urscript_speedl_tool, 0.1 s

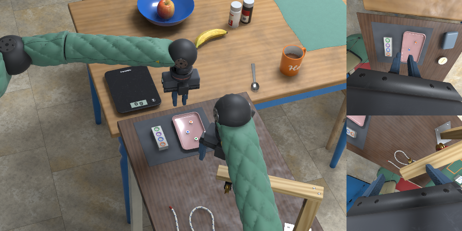R 170 1234 880, 0 100 0, 89 0 -45, 110. L 63 1376 1222, 0 100 0, 98 0 18, 19. Camera 1518, 2 76 65, 100 -3 0

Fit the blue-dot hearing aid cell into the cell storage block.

speedl(in_tool([0.000, -0.001, 0.000, 0.00, 0.00, 0.00]), a=5) # right
rq_move(0) # right
speedl(in_tool([-0.035, 0.065, 0.068, -0.01, -0.01, -0.39]), a=5) # left
rq_move(211) # left
